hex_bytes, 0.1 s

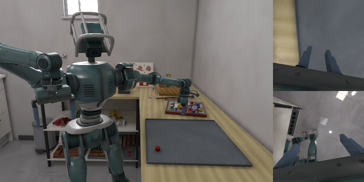R -290 291 662, 0 100 0, -82 0 -57, 110. L 323 493 1248, 1 100 0, -20 0 -98, 36. Base. Camera 583, 0 26 96, 100 -1 0

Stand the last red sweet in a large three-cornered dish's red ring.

8008008008008008000007C79347FF800800800ACA800800800
